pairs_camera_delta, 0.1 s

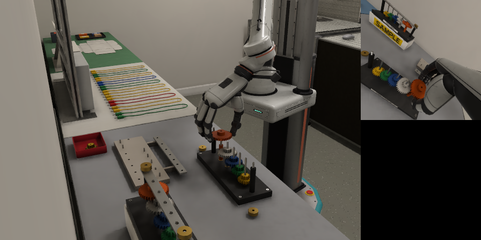R 134 43 1219, -1 91 41, -91 16 -38, 65, tips 21 24 176, 30 111 178, 6 110 178, -18 105 173, -40 108 155. Base. Camera 1452, -3 -92 -40

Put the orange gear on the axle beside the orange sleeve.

position x=+0 y=+5 z=+3 grip=-15 thumb thumb_x=+1 thumb_y=+7 thumb_z=-1 index index_x=-1 index_y=-5 index_z=+0 middle middle_x=+0 middle_y=-2 middle_z=-1 ring ring_x=+0 ring_y=+1 ring_z=+0 little little_x=+0 little_y=+0 little_z=+0 | base forward=+0 left=+0 turn_left=+0.0
